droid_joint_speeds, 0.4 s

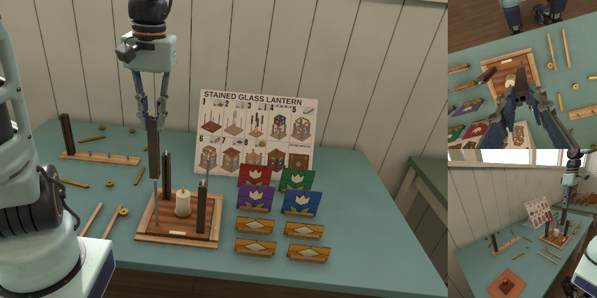R joints -25 -21 -41 117 -13 79 -12, 290 -140 344, 1 1 -100, 0 100 1, 22. Torso joints 357. Base. Camera -325 -319 657, 86 2 -51, 7 -99 8

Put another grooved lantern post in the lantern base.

[0.01, 0.04, -0.06, 0.19, 0.00, -0.23, -0.03, 1.00, 0.000, 0.000, 0.000, 0.000]
